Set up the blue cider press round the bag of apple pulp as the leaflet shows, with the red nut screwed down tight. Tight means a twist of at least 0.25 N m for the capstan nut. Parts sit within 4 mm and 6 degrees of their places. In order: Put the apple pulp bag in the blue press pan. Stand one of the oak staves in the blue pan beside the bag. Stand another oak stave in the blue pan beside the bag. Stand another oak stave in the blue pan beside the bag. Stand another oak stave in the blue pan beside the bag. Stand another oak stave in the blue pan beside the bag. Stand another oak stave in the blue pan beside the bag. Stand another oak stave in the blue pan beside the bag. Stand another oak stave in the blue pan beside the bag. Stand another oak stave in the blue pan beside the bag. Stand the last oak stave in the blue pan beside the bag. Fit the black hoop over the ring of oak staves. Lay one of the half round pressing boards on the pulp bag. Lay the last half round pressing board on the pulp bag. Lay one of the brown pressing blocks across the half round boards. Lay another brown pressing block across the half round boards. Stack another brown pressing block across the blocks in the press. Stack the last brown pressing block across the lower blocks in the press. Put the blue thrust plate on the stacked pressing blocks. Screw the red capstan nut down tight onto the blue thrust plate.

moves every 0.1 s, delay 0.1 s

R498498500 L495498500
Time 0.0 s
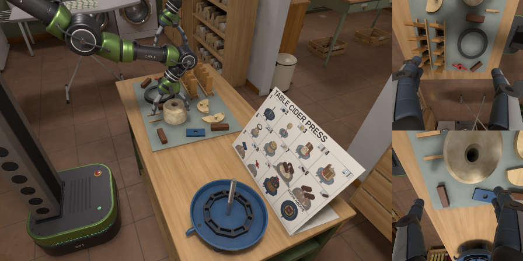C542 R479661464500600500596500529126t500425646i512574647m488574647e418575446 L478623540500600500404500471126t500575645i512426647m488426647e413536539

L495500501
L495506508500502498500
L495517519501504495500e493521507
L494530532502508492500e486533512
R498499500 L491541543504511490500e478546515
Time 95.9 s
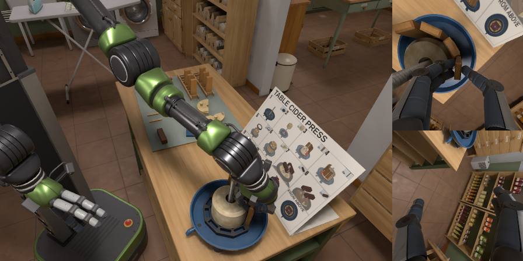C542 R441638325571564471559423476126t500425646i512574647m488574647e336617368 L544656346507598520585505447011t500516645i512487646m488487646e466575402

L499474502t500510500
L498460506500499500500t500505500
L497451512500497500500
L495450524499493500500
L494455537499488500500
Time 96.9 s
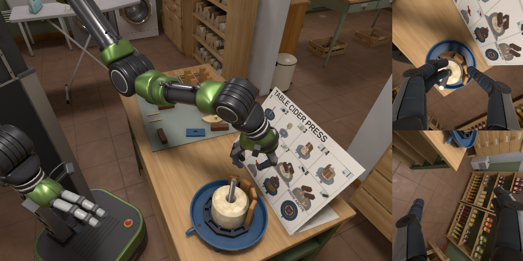C542 R441638325571564471559423476126t500425646i512574647m488574647e336617368 L541632372501598518596504473035t500526645i512475646m488474646e457596420

L487506588498471499500
L487508588499471499500
L487508588499470498500
L486508588499470498500
L486508588499469498500
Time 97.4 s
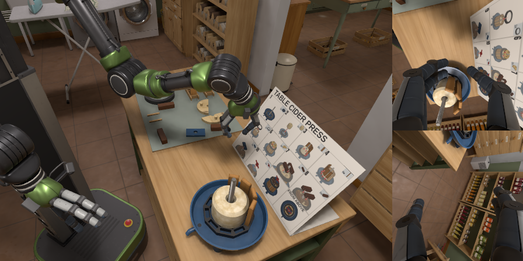C542 R441637325571564471559423476126t500425646i512574647m488574647e336617368 L537634407496599514599502513034t500526645i512475646m488474646e449607437

L486508588500469498500
L486508588500469498500
L487508587500469498500
L486508587500470497500
L486508587500470497500
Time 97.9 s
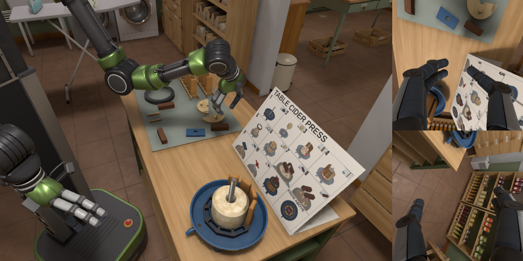C542 R441637325571564471559423476126t500425646i512574647m488574647e336617368 L532638442494599509584500554034t500526645i512475646m488474646e442612449

L485508587500470497500
L486508587500470498500
L486508586500470498500
L486508586500471498500
L486507586500471498500
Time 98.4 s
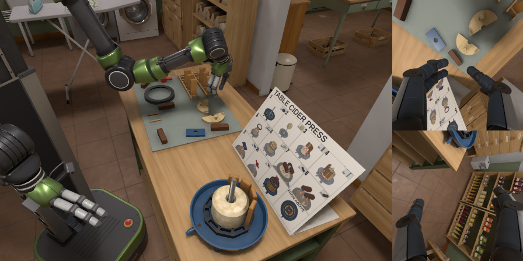C542 R441637325571564471559423476126t500425646i512574647m488574647e336617368 L527641477494600505555499584034t500526645i512475646m488474646e439614459

L486507586500472498500
L486507586500472498500
L486507586500473498500
L486507586500473497500
L486507586500473497500
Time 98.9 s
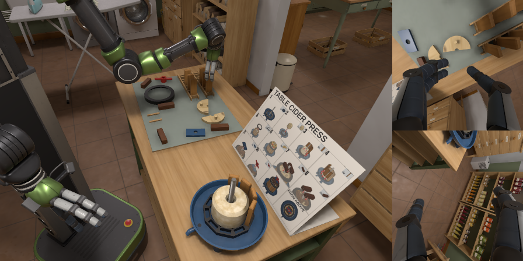C542 R441637325571564471559423476126t500425646i512574647m488574647e336617368 L523645512495600502518499598034t500526645i512475646m488474646e444611470

L486508585501474497500
L486510584501474497500
L486512581500475498500
L488515570500479498500
L490517556500483498500
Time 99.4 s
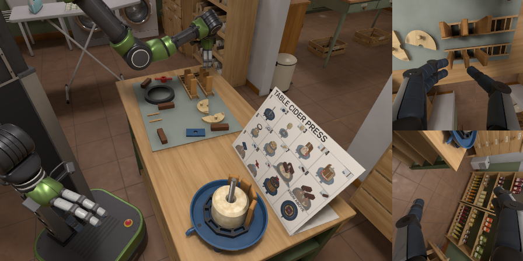C542 R441637326571564471559423476126t500425646i512574647m488574647e336617368 L518649547498600499481500598034t500526645i512475646m488474646e451604485

L493520536501489498500
L496520519
L498514507
hold
L499502500
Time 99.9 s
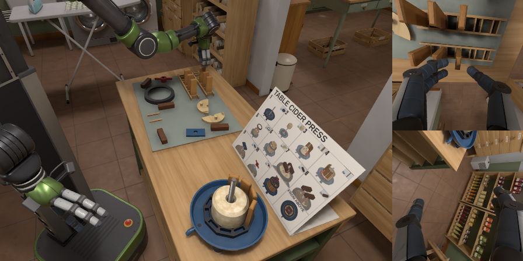C542 R441637326571564471559423476126t500425646i512574647m488574647e337617368 L517657559500600499469500595034t500526645i512475646m488474646e453600491

hold
hold
hold
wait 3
L499499498
L499499497
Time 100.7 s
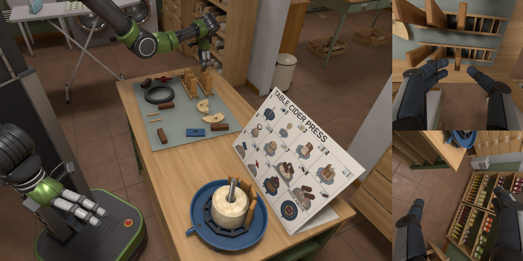C542 R441637326571564471559423476126t500425646i512574647m488574647e337617368 L517657559500600500469500595034t500526645i512475646m488474646e453601491

hold
hold
hold
L498504500500499500500t500497500i500503500m500503500
L497510501t500495500i500504500m500504500
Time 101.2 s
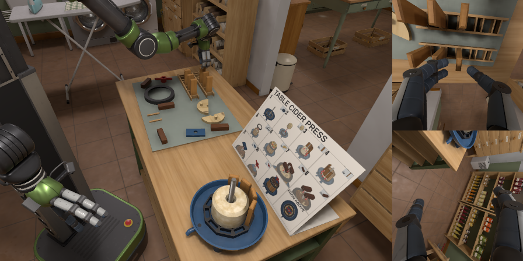C542 R441637326571564471559423476126t500425646i512574647m488574647e337617368 L517658558500600500469500595034t500526645i512475646m488475646e453601490

L497515501t500495500i500504500m500504500
L498515501t500495500i500504500m500504500
L498512500t500495500i500504500m500504500
L499507500t500495500i500504500m500504500
Lt500495500i500504500m500504500
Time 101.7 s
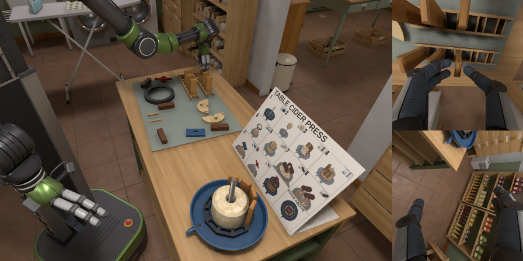C542 R441637326571564471559423476126t500425646i512574647m488574647e337617368 L517663559500600500469500595020t500518645i512481646m488481646e453600491

Lt500495500i500504500m500504500
Lt500495500i500504500m500504500
Lt500495500i500504500m500504500
Lt500495500i500504500m500504500
Lt500500499i500499500m500505500
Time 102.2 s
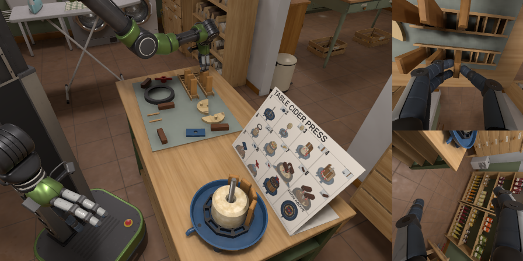C542 R441637326571564471559423476126t500425646i512574647m488574647e337617368 L517663559500600500469500595009t500512646i512486647m488485647e453600491

Lt500488495i500509497m500509497
Lt500476487i500518492m500518492
L498494499t500468479i500526487m500524487
L498483499
L499467499i500526487m500525487
